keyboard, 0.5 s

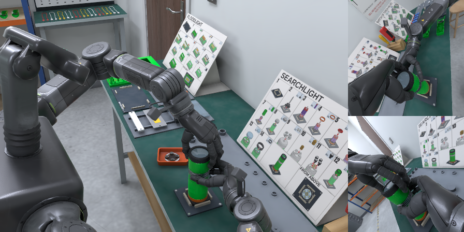R 72 622 708, -80 25 54, 56 -1 83, 50, tips 16 15 124, 21 81 125, 5 79 125, -11 78 122, -28 76 109. L 67 582 714, 0 100 1, -88 0 47, 52, tips 14 -13 124, 21 -82 125, 4 -80 126, -13 -72 122, -27 -75 110. Base. Camera 1533, 0 53 85, 100 0 0

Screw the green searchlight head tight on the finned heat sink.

R> x15 thumb 5 0 0 L> e51 x16 thumb 2 -13 -4 index 0 8 -2 middle 0 4 -1
